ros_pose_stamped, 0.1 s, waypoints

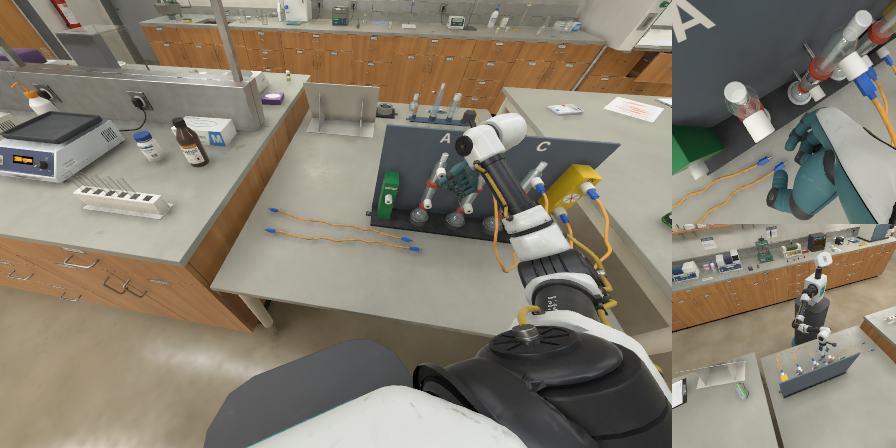R 464 -511 250, 25 53 -81, 4 -84 -54, 14, tips 17 26 106, 17 68 108, 7 44 74, -10 40 66, -22 39 59. Base. Head -19 49. Camera 76 -32 708, 61 -21 -77, -33 -94 0
pose: {position: {x: 0.4642, y: -0.5109, z: 0.2503}, orientation: {x: -0.952, y: 0.014, z: -0.125, w: 0.280}}
gripper: {position: 0.0142}
thumb: {thumb_x: 0.0171, thumb_y: 0.0265, thumb_z: 0.1061}
index: {index_x: 0.0171, index_y: 0.0677, index_z: 0.1077}
middle: {middle_x: 0.0066, middle_y: 0.0437, middle_z: 0.0742}
ring: {ring_x: -0.0100, ring_y: 0.0403, ring_z: 0.0660}
little: {little_x: -0.0217, little_y: 0.0387, little_z: 0.0592}
base: {forward: 0.0000, left: 0.0000, turn_left: 0.000}
head: {pan: -0.336, tilt: 0.849}

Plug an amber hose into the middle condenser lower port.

pose: {position: {x: 0.4553, y: -0.5021, z: 0.1838}, orientation: {x: -0.967, y: -0.076, z: -0.096, w: 0.222}}
gripper: {position: 0.0141}
thumb: {thumb_x: 0.0173, thumb_y: 0.0268, thumb_z: 0.1063}
index: {index_x: 0.0169, index_y: 0.0681, index_z: 0.1075}
middle: {middle_x: 0.0066, middle_y: 0.0438, middle_z: 0.0743}
ring: {ring_x: -0.0100, ring_y: 0.0406, ring_z: 0.0652}
little: {little_x: -0.0214, little_y: 0.0386, little_z: 0.0591}
head: {pan: -0.350, tilt: 0.849}
